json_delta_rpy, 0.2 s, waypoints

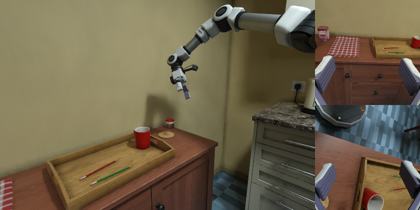R 454 -487 277, -20 62 -76, 42 75 51, 96. L 597 343 321, 66 -75 -7, -75 -66 5, 96. Camera 522 342 412, 8 -97 -22, -100 -8 -2

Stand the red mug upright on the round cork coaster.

{"right": {"position": {"x": 12.7, "y": 2.9, "z": -8.1}, "rotation": {"roll": 6.8, "pitch": 3.9, "yaw": -6.8}}, "left": {"position": {"x": 0.1, "y": 0.2, "z": -0.1}, "rotation": {"roll": 0.0, "pitch": -0.1, "yaw": 0.0}}}
